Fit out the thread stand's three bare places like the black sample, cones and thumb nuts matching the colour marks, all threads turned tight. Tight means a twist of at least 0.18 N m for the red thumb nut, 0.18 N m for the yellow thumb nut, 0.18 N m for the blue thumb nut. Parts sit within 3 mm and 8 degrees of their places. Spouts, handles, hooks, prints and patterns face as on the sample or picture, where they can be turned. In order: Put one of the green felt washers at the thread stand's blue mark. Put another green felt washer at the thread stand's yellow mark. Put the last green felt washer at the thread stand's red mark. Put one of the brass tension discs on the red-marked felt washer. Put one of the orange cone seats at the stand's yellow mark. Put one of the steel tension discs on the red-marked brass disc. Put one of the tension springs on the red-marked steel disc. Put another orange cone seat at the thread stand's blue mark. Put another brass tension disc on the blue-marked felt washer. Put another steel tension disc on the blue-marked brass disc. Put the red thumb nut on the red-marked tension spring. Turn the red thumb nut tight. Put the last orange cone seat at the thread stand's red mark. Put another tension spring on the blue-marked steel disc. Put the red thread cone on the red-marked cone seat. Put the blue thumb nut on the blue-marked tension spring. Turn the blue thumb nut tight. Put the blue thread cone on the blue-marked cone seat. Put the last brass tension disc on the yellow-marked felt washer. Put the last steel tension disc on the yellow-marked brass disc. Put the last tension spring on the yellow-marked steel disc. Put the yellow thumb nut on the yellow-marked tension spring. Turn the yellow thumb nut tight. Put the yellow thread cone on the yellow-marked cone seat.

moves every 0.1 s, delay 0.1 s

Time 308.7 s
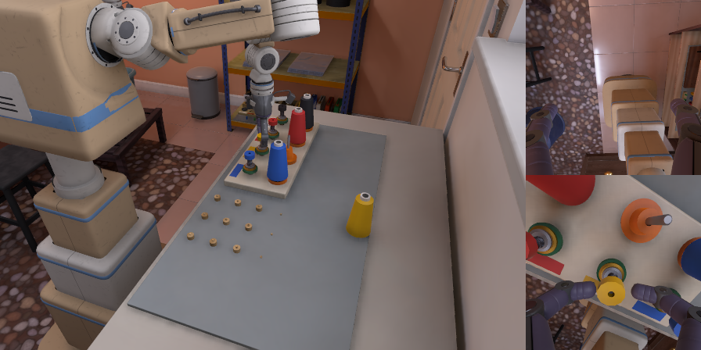C537 R502637469500600500521500402035t500474630i500526630e514542424 L383607567500600500594500465126t500575646i500426647e336524540

R499498500501447500500e500500501
R499498500501447500500
R499499499500447500500
R499498500500445500500
R499498500500449500500e500498503
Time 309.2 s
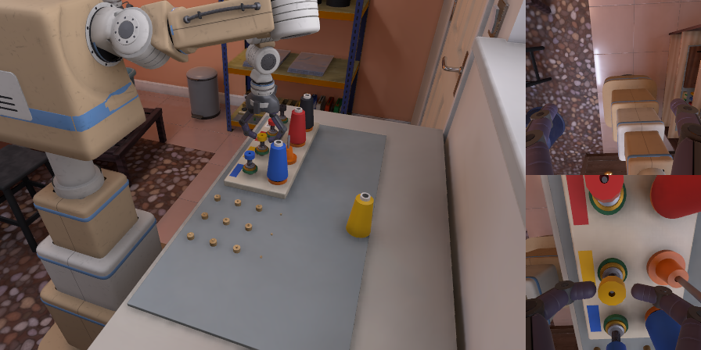C537 R502637469500600500594500466035t500474630i500526630e514541424 L383607567500600500594500465126t500575646i500426647e336524540

R499498499500469500500
R499498499500489500500
hold
hold
R499499499500502500500t500504500i500496501
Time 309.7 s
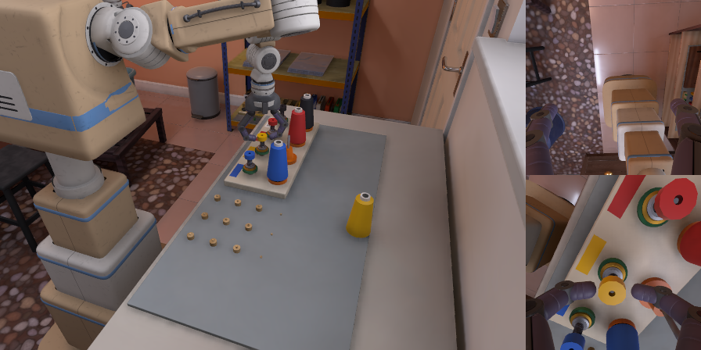C537 R502637469499600500599501515035t500474630i500526630e514541424 L383607567500600500594500465126t500575646i500426647e336524540

hold
R498498499500502500500t500504500i500495500
R498498499500503499500t500498500i500495500
R499498499500504499500i500495500
R499498499500508500500i500495500
